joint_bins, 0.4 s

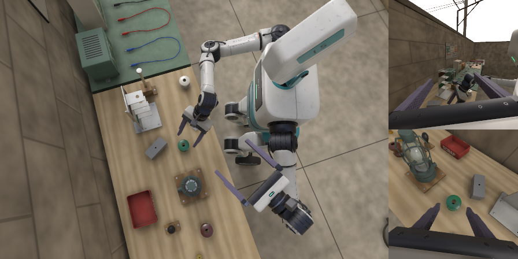R joints 80 -8 -70 88 -119 86 34, 437 211 79, 29 42 -86, 82 -57 0, 82. L joints -32 63 103 124 -41 74 0, 275 333 400, 73 -68 -8, -66 -73 16, 128. Torso joints 268. Base. Camera 402 429 1114, 0 -25 -97, -100 -6 1

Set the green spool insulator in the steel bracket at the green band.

122 123 120 115 121 116 123 163 128 128 128 128 128 128 128 255 128 128 128 128
